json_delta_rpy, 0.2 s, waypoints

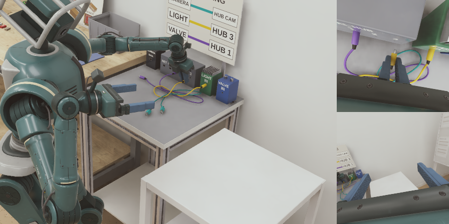R 376 -271 427, 86 50 -7, 50 -86 8, 110. L 493 556 57, 23 26 -94, 77 -64 2, 11. Base. Camera 489 -1444 1100, -3 85 -52, 100 7 6

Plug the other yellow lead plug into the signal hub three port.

{"right": {"position": {"x": 0.0, "y": 0.1, "z": 0.0}}, "left": {"position": {"x": -0.2, "y": 7.1, "z": -0.1}, "grip": 0.00}, "base": {"forward": -0.1, "left": -0.1, "turn_left": 0.0}}
